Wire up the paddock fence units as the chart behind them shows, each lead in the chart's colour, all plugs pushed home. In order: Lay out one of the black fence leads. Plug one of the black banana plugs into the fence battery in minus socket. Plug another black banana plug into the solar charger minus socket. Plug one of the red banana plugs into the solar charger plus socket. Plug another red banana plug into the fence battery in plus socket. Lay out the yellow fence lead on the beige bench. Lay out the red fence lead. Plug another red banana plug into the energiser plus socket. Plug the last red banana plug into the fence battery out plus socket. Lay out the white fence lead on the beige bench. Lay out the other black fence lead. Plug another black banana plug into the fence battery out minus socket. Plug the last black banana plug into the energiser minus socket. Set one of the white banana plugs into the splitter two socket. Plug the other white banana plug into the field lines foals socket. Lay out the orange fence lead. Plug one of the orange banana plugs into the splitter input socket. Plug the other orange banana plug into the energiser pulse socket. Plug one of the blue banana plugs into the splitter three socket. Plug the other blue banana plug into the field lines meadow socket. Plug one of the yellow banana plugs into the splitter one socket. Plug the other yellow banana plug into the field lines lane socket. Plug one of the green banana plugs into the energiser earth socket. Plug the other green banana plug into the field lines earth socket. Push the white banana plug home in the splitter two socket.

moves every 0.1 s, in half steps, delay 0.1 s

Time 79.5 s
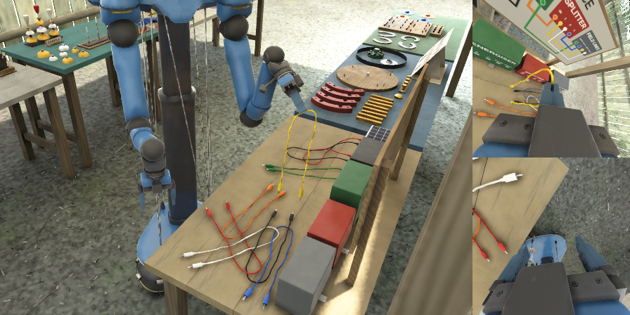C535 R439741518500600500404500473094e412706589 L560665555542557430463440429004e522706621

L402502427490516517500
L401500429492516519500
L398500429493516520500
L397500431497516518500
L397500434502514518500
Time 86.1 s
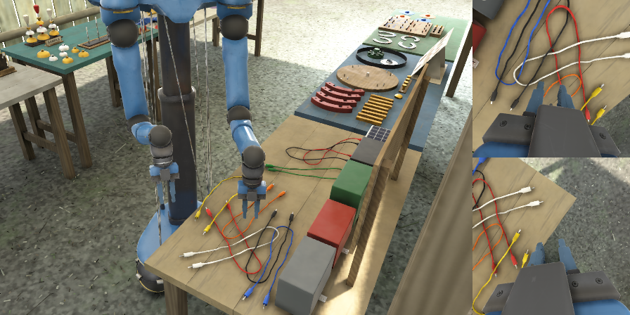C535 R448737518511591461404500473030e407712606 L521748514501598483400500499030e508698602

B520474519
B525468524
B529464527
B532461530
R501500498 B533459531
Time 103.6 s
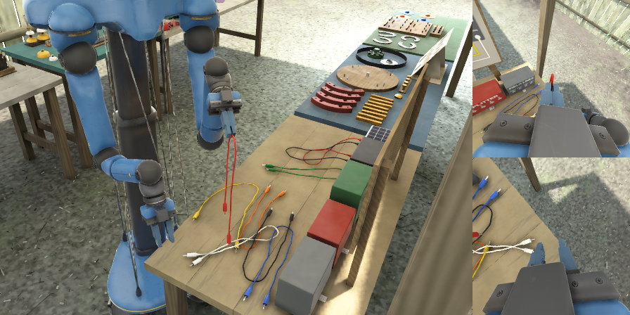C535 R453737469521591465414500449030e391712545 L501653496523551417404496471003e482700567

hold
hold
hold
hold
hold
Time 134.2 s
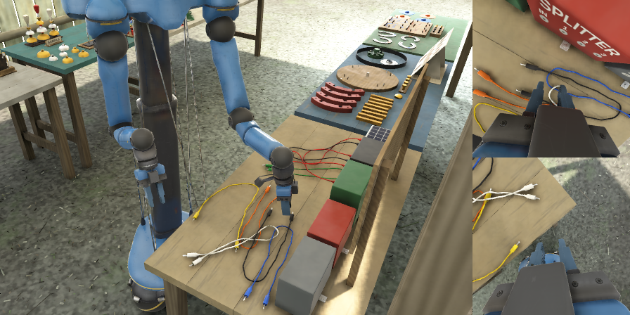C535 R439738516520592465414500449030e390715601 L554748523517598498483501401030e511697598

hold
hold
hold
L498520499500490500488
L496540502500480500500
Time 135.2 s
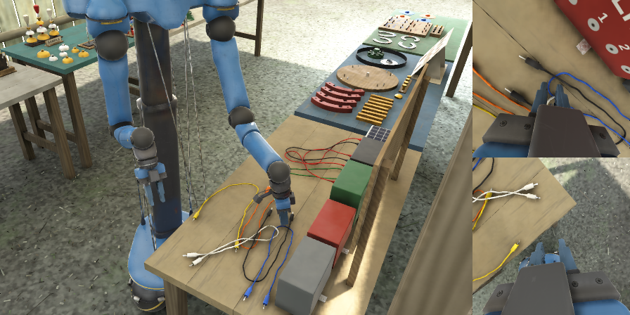C535 R439737516520591465414500449030e390715601 L553765525518598502510500401018e511695596

L500534500500498500482
L500518500
hold
hold
hold
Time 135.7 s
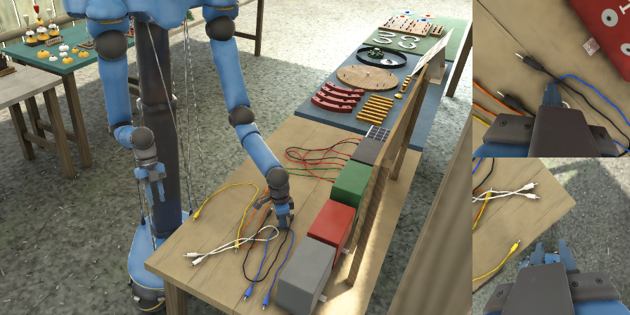C535 R439737517520591465414500449030e390715601 L553769525518598502511500401000e511694595

hold
hold
L499498502
L499488502500500500518
L500486500
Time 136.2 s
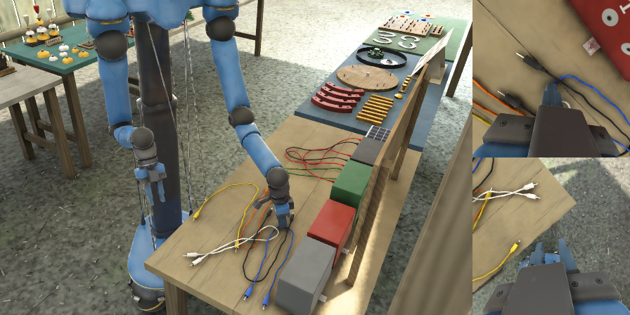C535 R439737516520591465414500449030e390715601 L553769525517598502511500401000e511694595

hold
hold
hold
hold
L500502500
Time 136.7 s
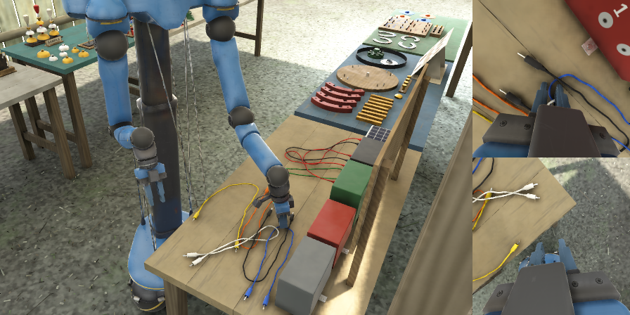C535 R439737516520591465414500449030e390715601 L553767525518598502511500401018e511695596

L501508498
L501514498
L500516500
L499512502500500500482
L500506500
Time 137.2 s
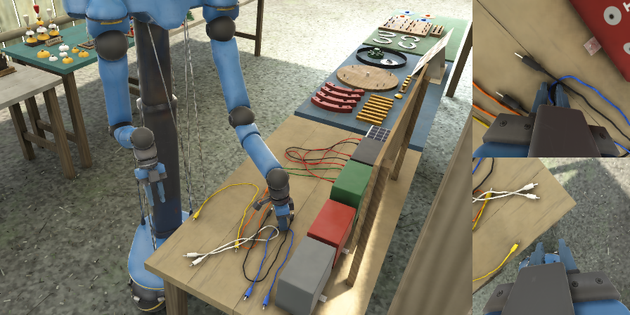C535 R439737516520591465414500449030e390715601 L553770525518598502511500401018e511694595

hold
hold
hold
hold
hold
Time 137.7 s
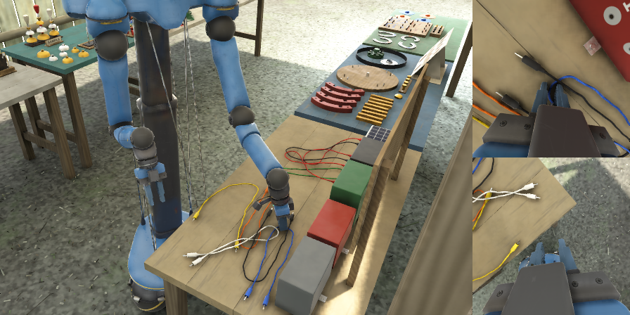C535 R439737517520591465414500449030e390715601 L553770525518598502511500401017e511694595

hold
hold
hold
L499486502492500497500
L499462502483500493500
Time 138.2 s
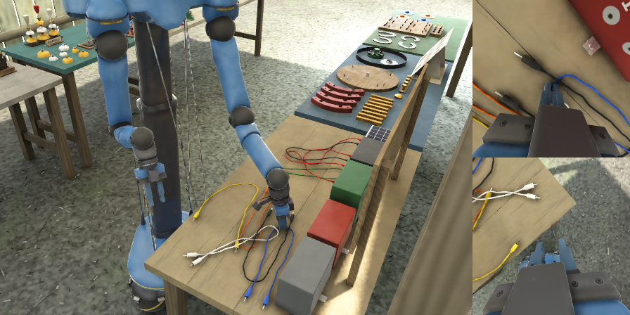C535 R439737516520591465414500449030e390715601 L553769525518598500511498401003e510696596

L499432502479500492500
L499412502480500493500
L499402502480500493500
L500400500479502495500
L501400498479502495500
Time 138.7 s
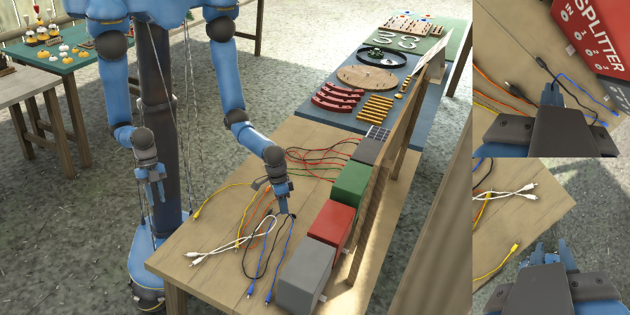C535 R439737516520591465414500449030e390715601 L552746525525595480510477403003e506704608

L501400498480502493500
L502400501480500493500
L502400501480500493500
L500400500480502493500
L498400499480502493500
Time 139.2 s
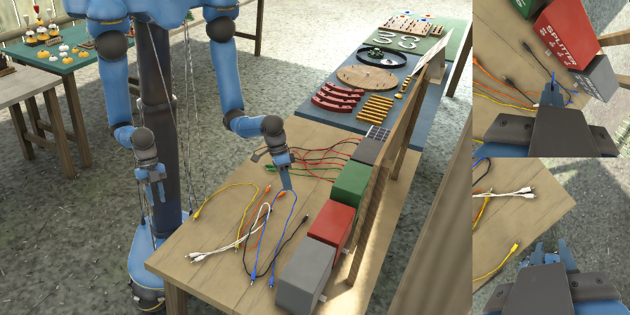C535 R439737516520591465414500449030e390715601 L553721525530588464507460408003e505705611

L498400499480502493500
L501400498480502493500
L501400498480504493500
L500400500480504493500
L497400500480502493500
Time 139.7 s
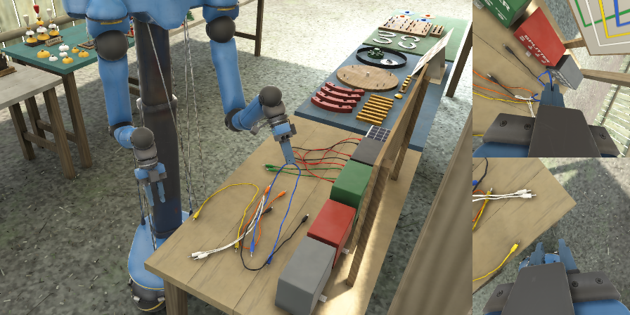C535 R439737516520591465414500449030e390715601 L553693524534578447501443418003e507703608

L495402504479502495500
L483406510479504495500
L467410518479504495500
L447428529480504498500
L432446537482506502500
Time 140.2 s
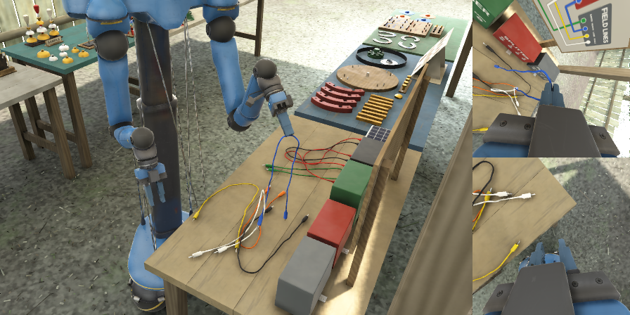C535 R439737516520591465414500449030e390715601 L547668528536564432496428430003e510700603

L423468543487506505500
L421482545490506507500
L434492537493506507500
L453498525495504507500
L476502513
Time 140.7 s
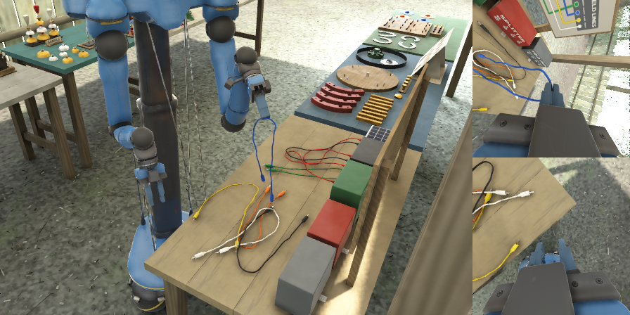C535 R439737516520591465414500449030e390715601 L528661538529557423496421439003e503703606

hold
L500500500
hold
hold
hold
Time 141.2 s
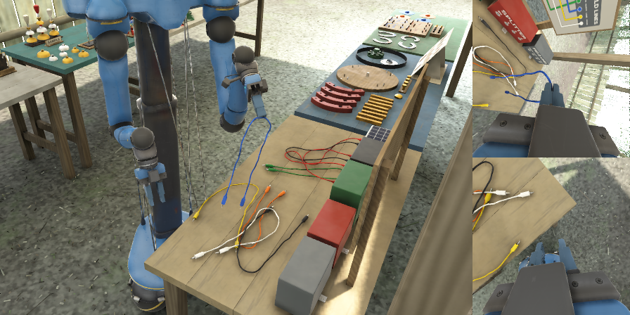C535 R439737516520591465414500449030e390715601 L526661539528557423497420439003e502704607

hold
hold
hold
hold
hold
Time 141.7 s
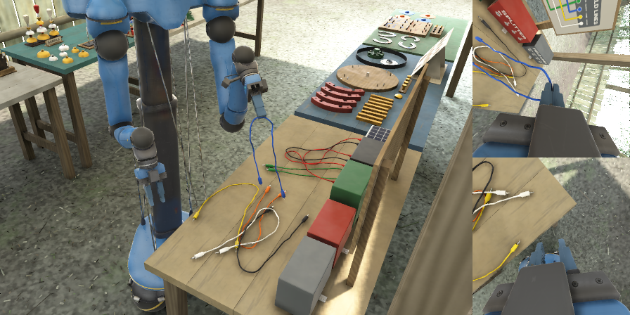C535 R439737516520591465414500449030e390715601 L526661539528557423497420439003e502704607

hold
hold
hold
hold
hold
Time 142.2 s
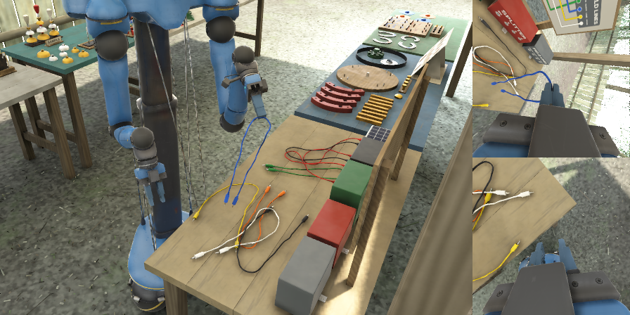C535 R439737516520591465414500449030e390715601 L526661539528557423497421439003e502704607

hold
hold
hold
hold
hold
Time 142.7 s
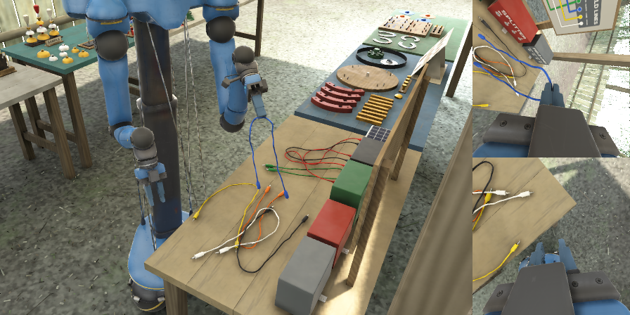C535 R439737516520591465414500449030e390715601 L526661539528557423497421439003e502704607

hold
hold
hold
hold
hold
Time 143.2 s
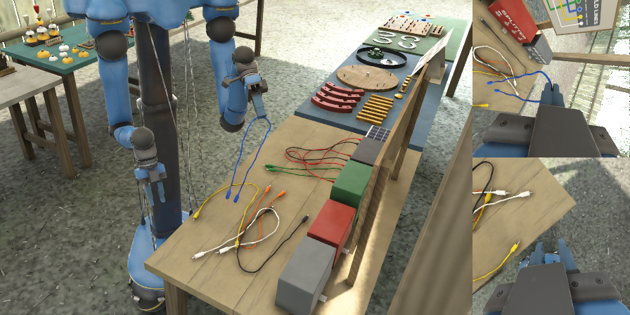C535 R439737516520591465414500449030e390715601 L526661539528557423497421439003e502704607

hold
hold
hold
hold
hold
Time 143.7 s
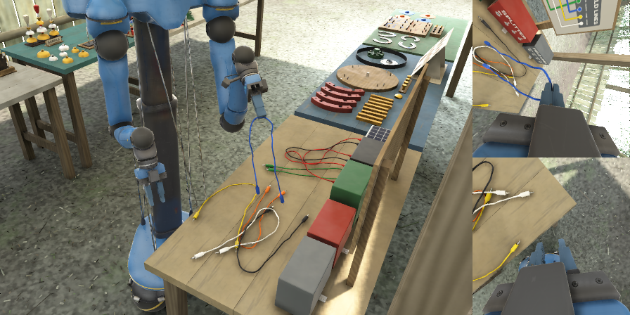C535 R439737516520591465414500449030e390715601 L526661539528557423497421439003e502704607

hold
hold
hold
hold
hold
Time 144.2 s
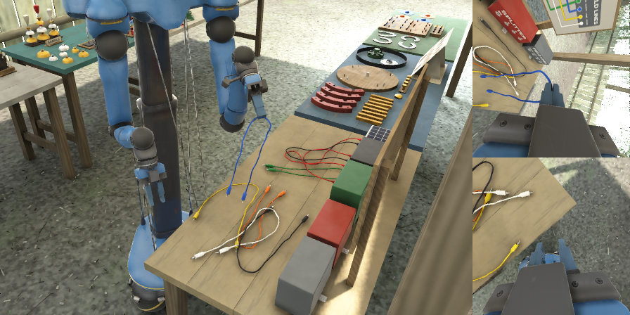C535 R439737516520591465414500449030e390715601 L526661539528557423497421439003e502704607

hold
hold
hold
hold
hold
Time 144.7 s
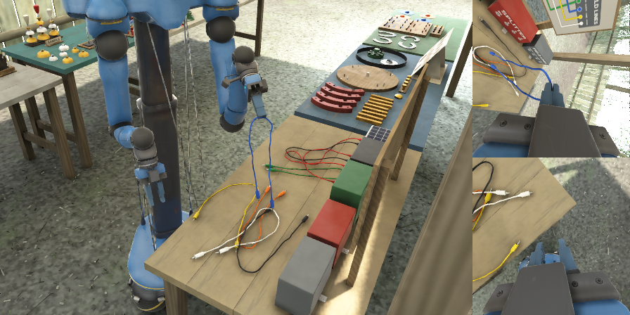C535 R439737516520591465414500449030e390715601 L526661539528557423497421439003e502704607

hold
hold
hold
hold
hold
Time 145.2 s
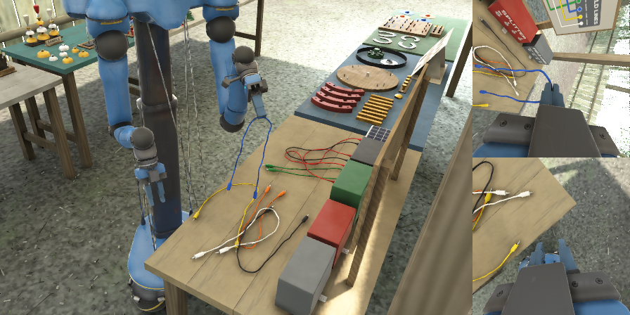C535 R439737516520591465414500449030e390715601 L526661539528557423497421439003e502704607

hold
hold
hold
hold
hold
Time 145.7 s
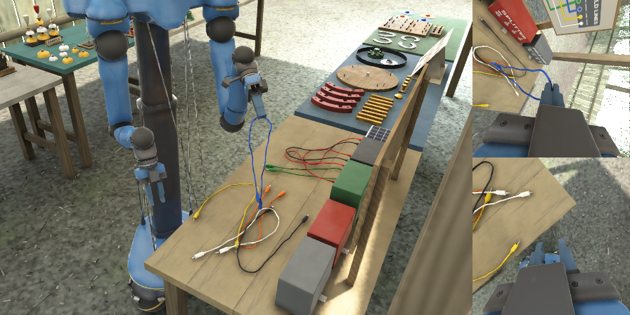C535 R439737516520591465414500449030e390715601 L526661539528557423497420439003e502704607

hold
hold
hold
hold
hold
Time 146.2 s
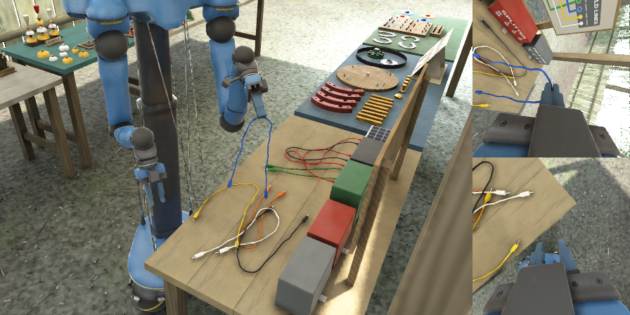C535 R439737516520591465414500449030e390715601 L526661539528557423497421439003e502704607

hold
hold
hold
hold
hold
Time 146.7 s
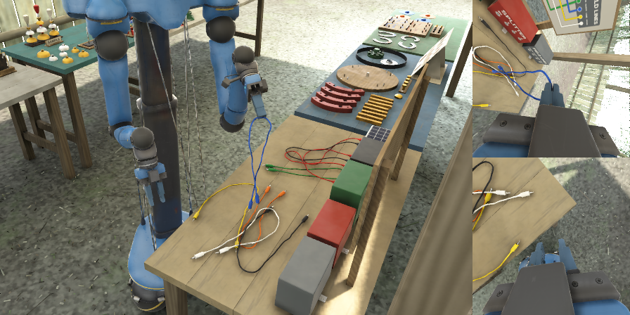C535 R439737516520591465414500449030e390715601 L526661539528557423497421439003e502704607

hold
hold
hold
hold
hold
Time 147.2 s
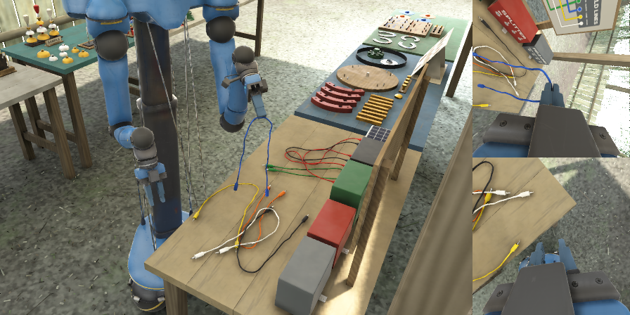C535 R439737516520591465414500449030e390715601 L526661539528557423497421439003e502704607

hold
hold
hold
hold
hold
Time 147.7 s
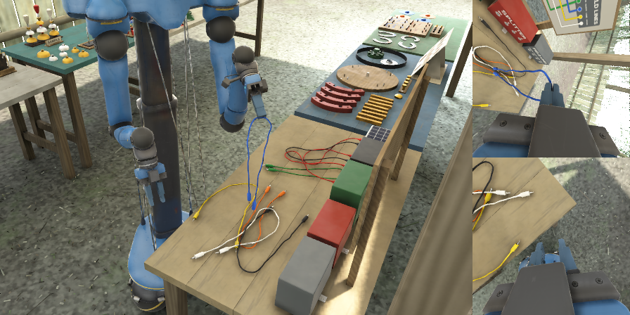C535 R439737516520591465414500449030e390715601 L526661539528557423497421439003e502704607

hold
hold
hold
hold
hold
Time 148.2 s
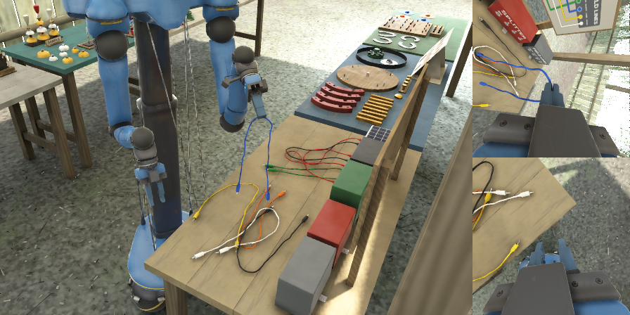C535 R439737516520591465414500449030e390715601 L526661539528557423497421439003e502704607

hold
hold
hold
hold
hold
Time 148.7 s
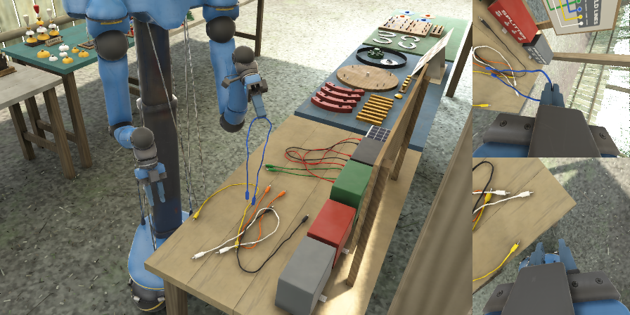C535 R439737516520591465414500449030e390715601 L526661539528557423497421439003e502704607

hold
hold
hold
hold
hold
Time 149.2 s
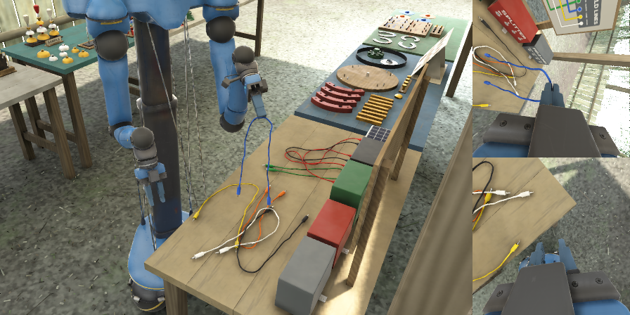C535 R439737516520591465414500449030e390715601 L526661539528557423497421439003e502704607

hold
hold
hold
hold
hold
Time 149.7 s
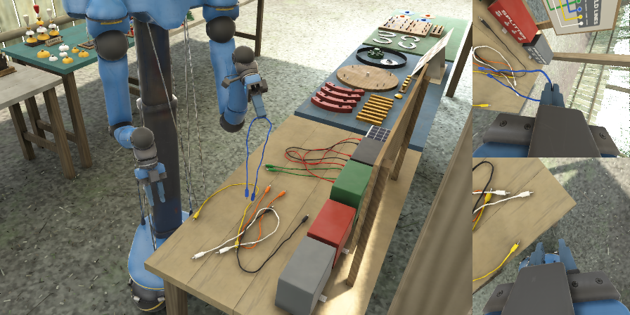C535 R439737516520591465414500449030e390715601 L526661539528557423497421439003e502704607

hold
hold
hold
hold
hold
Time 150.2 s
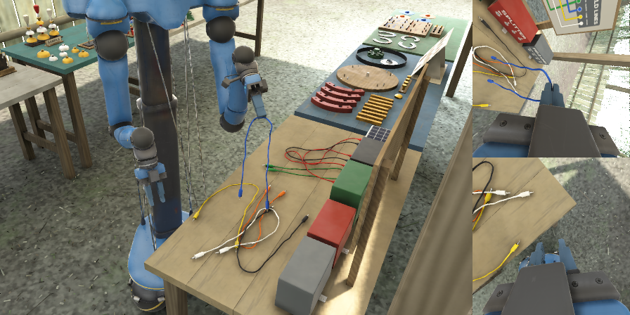C535 R439737516520591465414500449030e390715601 L526661539528557423497421439003e502704607

hold
hold
hold
hold
hold
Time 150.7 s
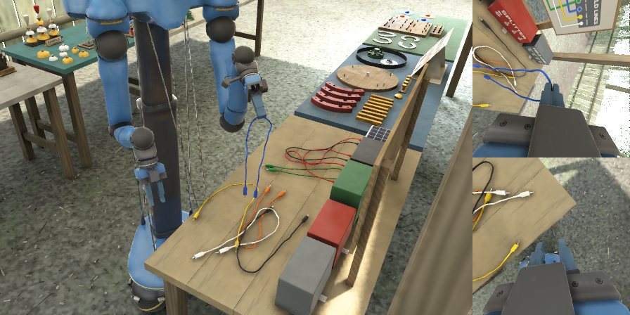C535 R439737516520591465414500449030e390715601 L526661539528557423497421439003e502704607

hold
hold
hold
hold
hold
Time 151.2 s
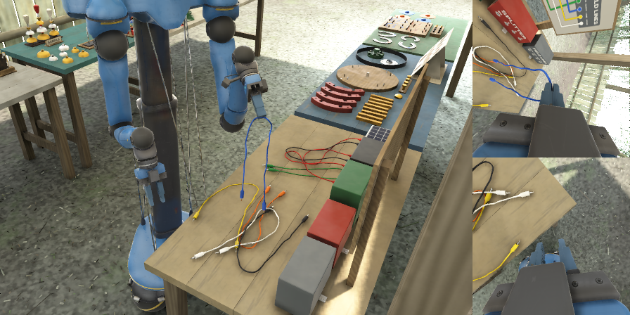C535 R439737516520591465414500449030e390715601 L526661539528557423497421439003e502704607

hold
hold
hold
hold
hold
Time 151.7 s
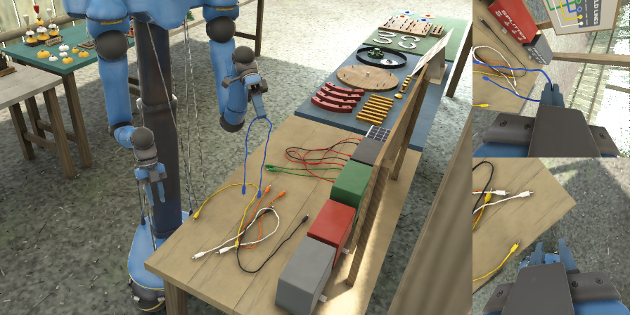C535 R439737516520591465414500449030e390715601 L526661539528557423497421439003e502704607

hold
hold
hold
hold
hold
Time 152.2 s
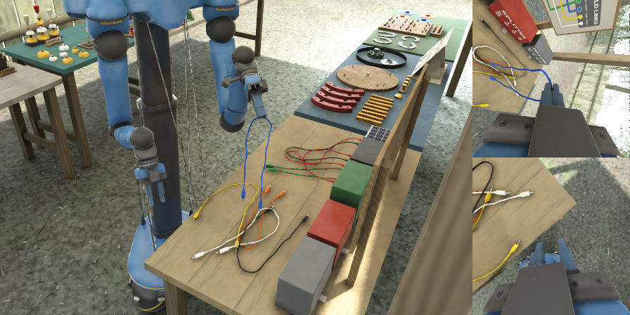C535 R439737516520591465414500449030e390715601 L526661539528557423497421439003e502704607

hold
hold
hold
hold
hold
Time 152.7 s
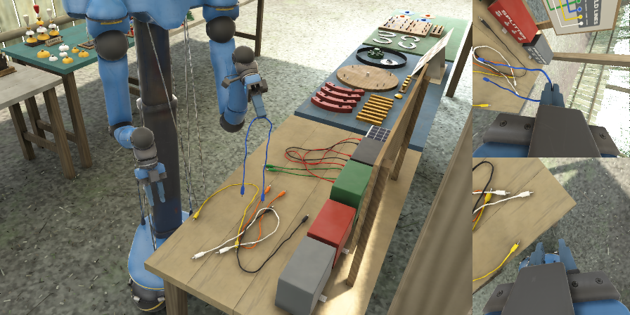C535 R439737516520591465414500449030e390715601 L526661539528557423497421439003e502704607

hold
hold
hold
hold
hold
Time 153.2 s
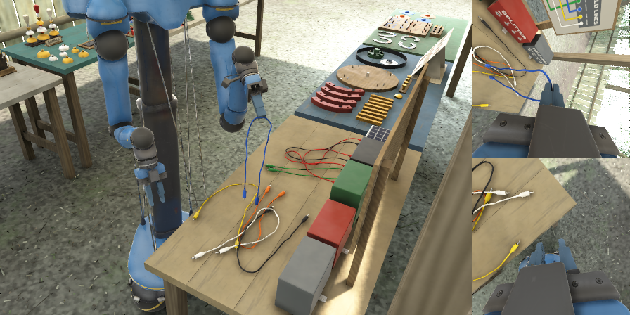C535 R439737516520591465414500449030e390715601 L526661539528557423497421439003e502704607

hold
hold
hold
hold
hold
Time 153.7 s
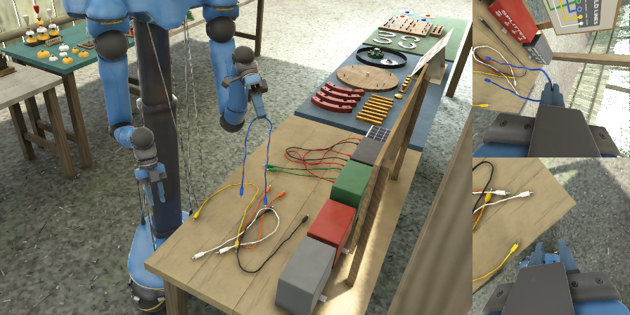C535 R439737516520591465414500449030e390715601 L526661539528557423497421439003e502704607

hold
hold
hold
hold
hold
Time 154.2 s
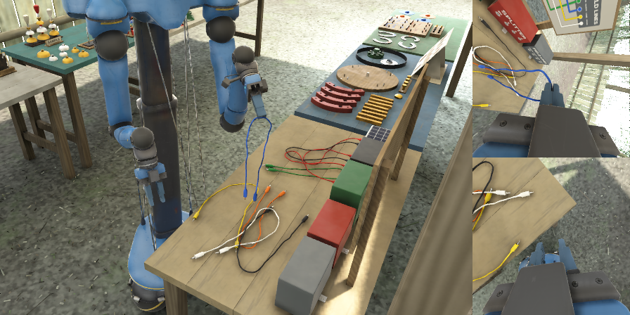C535 R439737516520591465414500449030e390715601 L526661539528557423497421439003e502704607

hold
hold
hold
hold
hold
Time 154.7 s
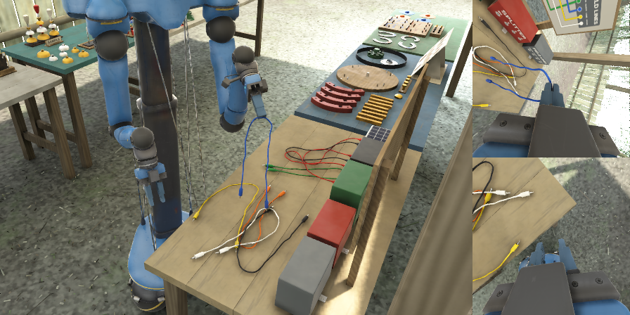C535 R439737516520591465414500449030e390715601 L526661539528557423497421439003e502704607

hold
hold
hold
hold
hold
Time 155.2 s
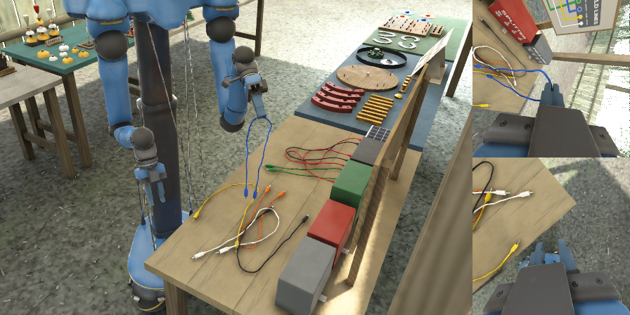C535 R439737516520591465414500449030e390715601 L526661539528557423497421439003e502704607

hold
hold
hold
hold
hold
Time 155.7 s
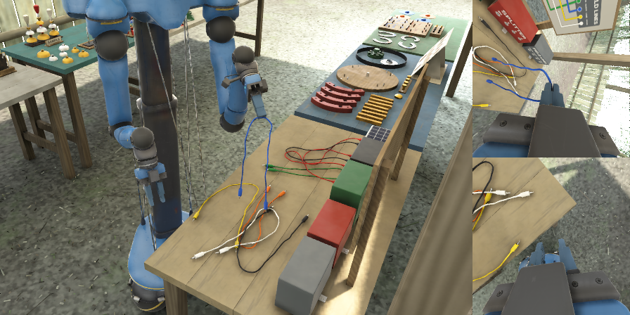C535 R439737516520591465414500449030e390715601 L526661539528557423497421439003e502704607

L487500491500504500500
L472502477500510500500
L454502465500514500500
L437504455501518498500
L421506446501524498500
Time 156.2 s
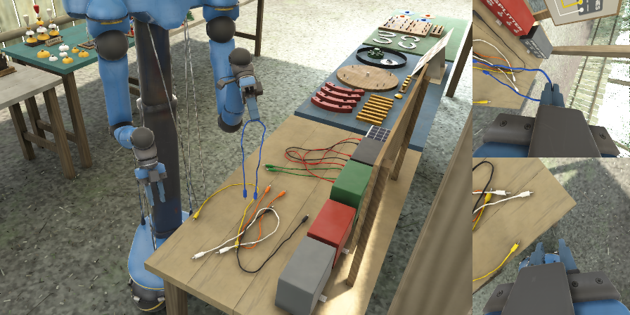C535 R439737516520591465414500449030e390715601 L519662533522558421492421440003e500704605

L409506438501526498500
L406506432502526497500
L404506431505528496500
L406506432511528495500
L406506432513528495500
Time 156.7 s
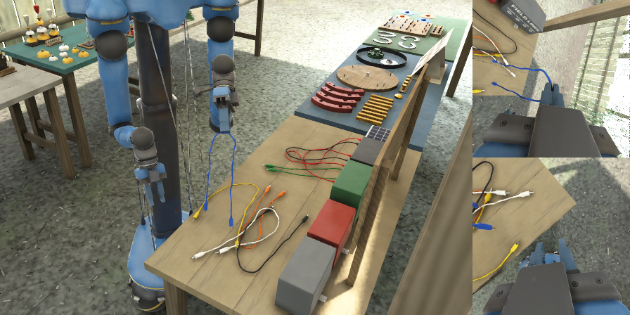C535 R439737516520591465414500449030e390715601 L494664516505561421475424440003e491701599

L410516440515526493500
L423530452515522493500
L457548481513514495500
L492562514512506497500
L517572542512502497500
